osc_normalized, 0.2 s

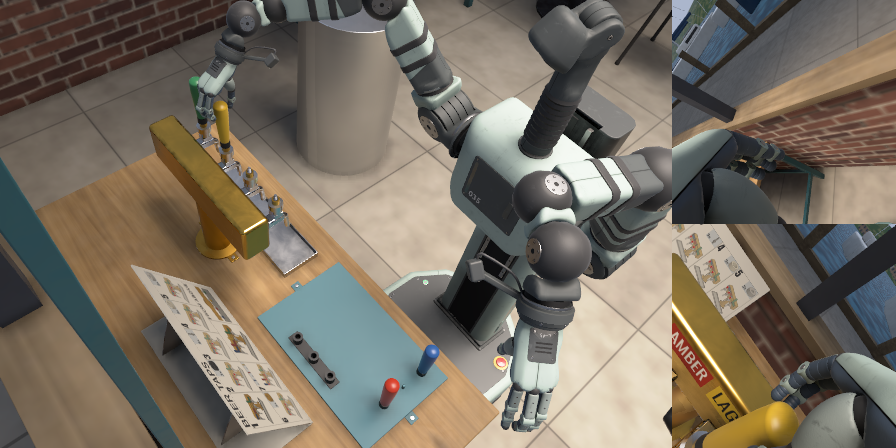R 477 -509 379, -1 0 -100, 98 18 -1, 39, tips 13 13 105, 19 65 105, 5 65 105, -8 34 56. L 498 301 542, 1 0 -100, -66 -75 -1, 81, tips 13 10 103, 18 -89 104, 3 -89 105, -11 -90 102. Base. Camera 862 337 1237, -39 -43 -81, -80 60 7

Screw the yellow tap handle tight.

[0.001, 0.002, -0.004, -0.001, 0.001, 0.630, 0.13, 0.001, 0.024, 0.000, 0.000, -0.013, 0.000, 0.000, -0.019, 0.000, 0.000, 0.000, 0.000, 0.001, -0.003, 0.001, 0.000, 0.000, 0.000, -1.00, 0.000, 0.000, 0.000, 0.000, 0.000, 0.000, 0.000, 0.000, 0.000, 0.000, 0.000, 0.000, 0.000, 0.000, 0.000]
